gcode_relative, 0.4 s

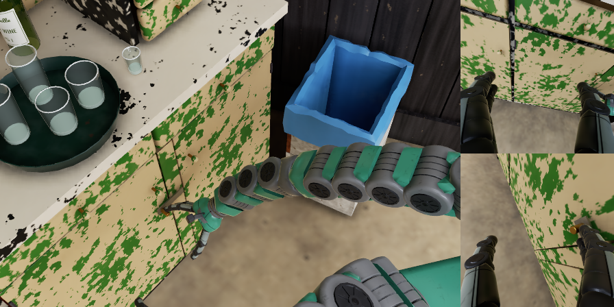R 518 536 489, 9 67 -73, 91 25 34, 126, tips 0 -75 146, 12 75 147, -12 74 147. L 192 700 736, 75 55 -38, 64 -75 17, 126, tips 0 75 145, 12 -74 147, -12 -74 147. Camera -187 493 1854, 56 -9 -82, -22 -98 -5

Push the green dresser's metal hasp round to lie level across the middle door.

T1 G91 G1 X-0.5 Y0.8 Z-2.0
T1 M100 (index) 0.0 -1.0 0.0
